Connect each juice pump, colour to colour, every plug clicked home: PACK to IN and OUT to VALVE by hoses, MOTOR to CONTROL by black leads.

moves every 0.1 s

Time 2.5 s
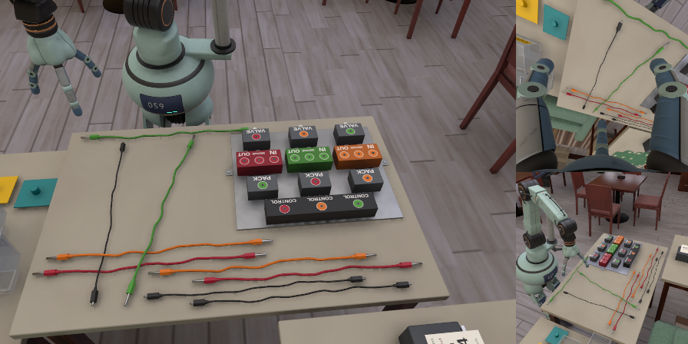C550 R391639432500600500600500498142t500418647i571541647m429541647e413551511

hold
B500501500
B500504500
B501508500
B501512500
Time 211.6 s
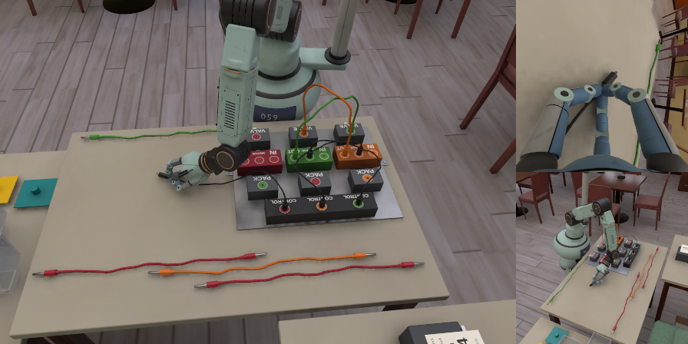C550 R439716429426564521493462592000t500492644i506503643m493504643e496594444

R500490500t500508496i490494494m510494494
R500487500t500503499i496498498m504497498
R500483500t500502499m503498498
R500482500t500503499m504498498
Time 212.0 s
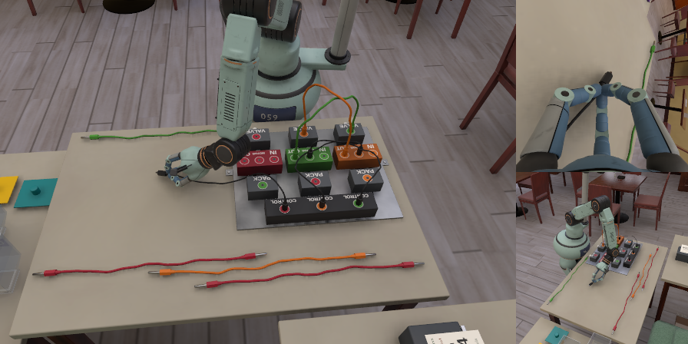C550 R439711429426564521493462592000t500492644i506503644m493504644e496590447

R500488500
hold
hold
hold
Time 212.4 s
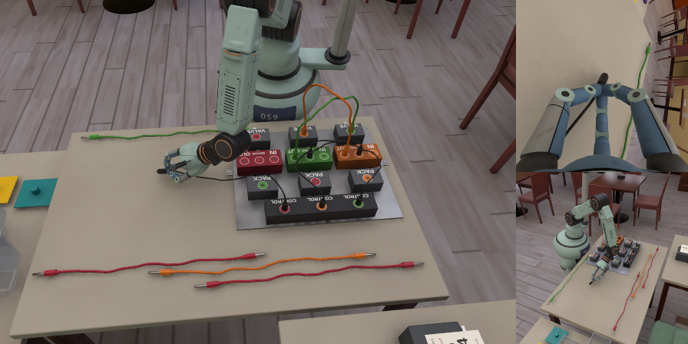C550 R439707429426564522493462592000t500492645i506503644m493504644e497587448

hold
hold
Rt500505497i493496496m507496496
Rt500500502i502501503m499501503
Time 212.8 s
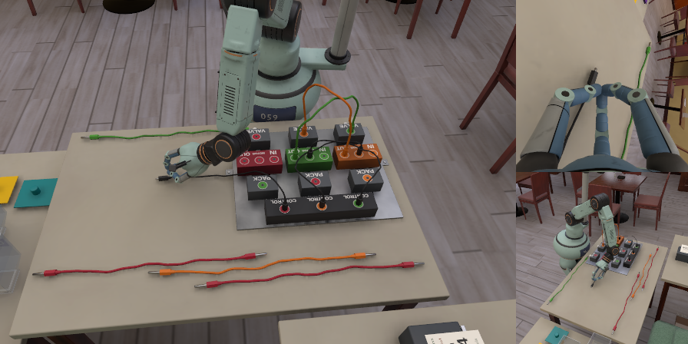C550 R439707429426564522493462592000t500492645i506503644m493504644e497587448

Rt500501502i501500503m500501503
Rt500502501i499500502m501500502
Rt500505500i496498500m504498500
R505492499495498497500t500503499i497498498m504498498
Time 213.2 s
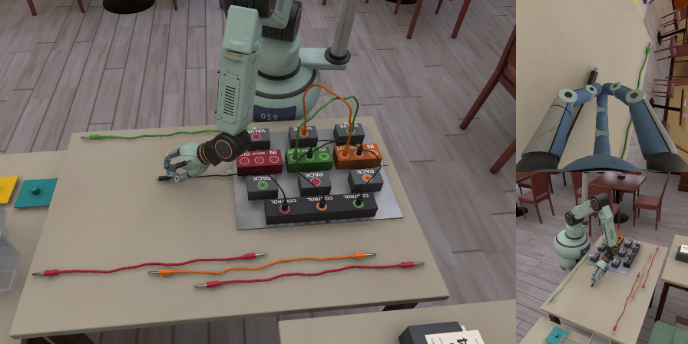C550 R439707429426564522493462592000t500492647i507504647m493505647e497587448

R509485499491496495500t500505498i495497497m506497497
R507489501i494496497m506496497
Rt500505498
R500500499500500500500
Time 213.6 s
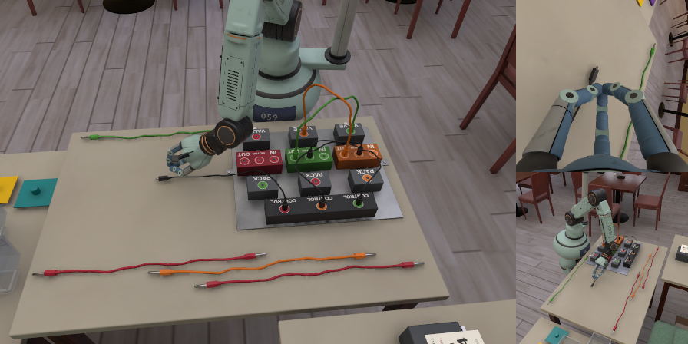C550 R442703429429569514488469595000t500493647i506504647m493504647e498581453

R500500499
hold
hold
Rt500501498i498499498m502499498
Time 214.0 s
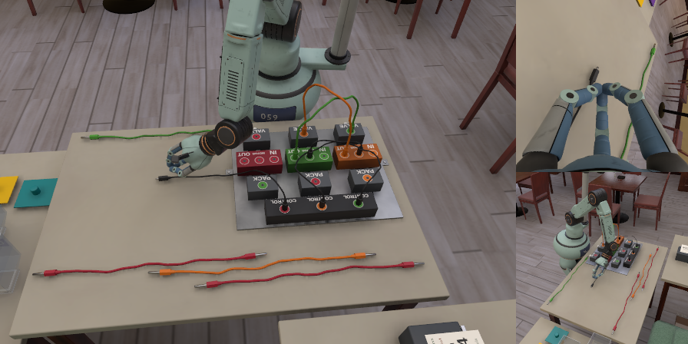C550 R442703429429569513488470595000t500493647i506504647m493504647e498581453

Rt500495499i504502499m496502499
Rt500490499i508505499m492504499
Rt500491500i508505500m492504500
hold
